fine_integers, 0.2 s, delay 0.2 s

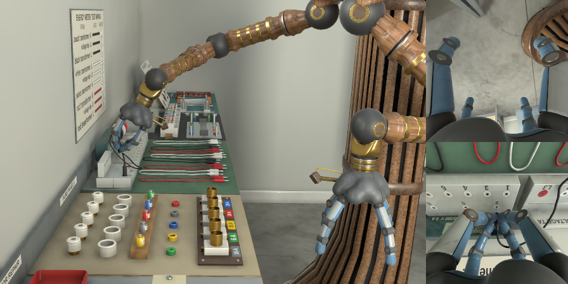R 832 -83 87, 47 4 -88, 61 71 35, 9, tips 0 -14 176, 13 0 176, 2 15 176, -15 -2 176. L 158 598 51, 0 0 -100, 45 -89 0, 195, tips 0 110 179, 110 0 179, 0 -110 179, -110 0 179. Base. Camera 550 1700 576, -3 -97 -25, -100 3 3
83223,-8264,8658,10050,24962,2989,915,0,-1363,17602,1292,14,17561,158,1512,17623,-1504,-199,17609,15780,59782,5074,30535,7264,31,19540,0,10977,17882,10985,0,17878,0,-10985,17878,-10983,-1,17879,0,0,0

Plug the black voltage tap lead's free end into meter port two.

83198,-8287,7696,10124,24986,2918,0,0,44,16701,-850,-32,16117,-45,-849,16128,794,45,16111,15781,59785,5072,30538,7264,31,19540,0,10978,17881,10985,0,17878,0,-10985,17878,-10983,-1,17879,1,0,1
